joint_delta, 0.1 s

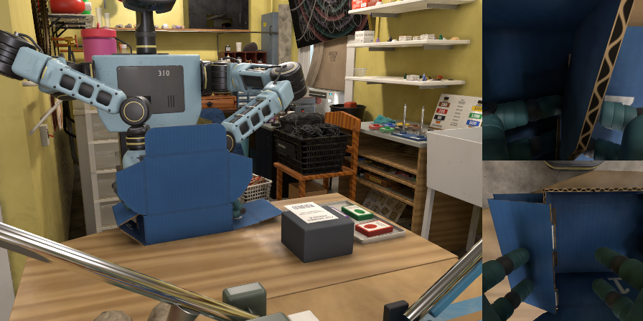R joints 110 28 -121 108 -83 63 164, 437 -82 957, 6 2 -100, -2 100 2, 63, tips 19 -40 122, 19 39 122, -19 39 122, -19 -39 122. L joints 92 30 -116 101 -94 65 163, 437 105 871, 0 2 -100, -3 100 2, 0, tips 18 7 105, 19 -5 105, -19 -5 105, -19 7 105. Torso joints 742. Base. Camera 1385 -194 1290, -91 34 -24, 35 94 -1

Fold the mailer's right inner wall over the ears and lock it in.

R495540504516499472475497t500502500m500500499r500500499 L491497493497492492502500t500488491i500517484m500518484r500481483 T499 B500500500
